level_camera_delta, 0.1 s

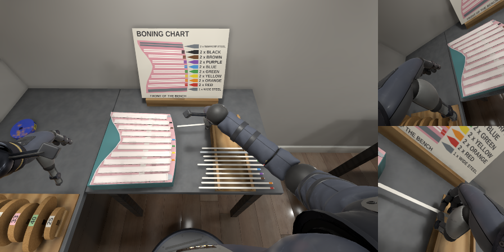R 81 650 492, -2 100 0, 4 0 100, 0, tips 17 36 106, 19 54 108, 6 43 70, -10 41 62, -22 40 56. L -338 435 210, 0 100 0, 22 0 -98, 96, tips 15 12 123, 21 -106 124, 4 -106 125, -13 -107 122, -28 -104 102. Base. Head -13 53. Camera 1469, 0 80 60, 100 0 0

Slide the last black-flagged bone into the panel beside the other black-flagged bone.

R497500502t500501499i500499500m500500500r500500500l501500500 L501500500 B500500500 E501500
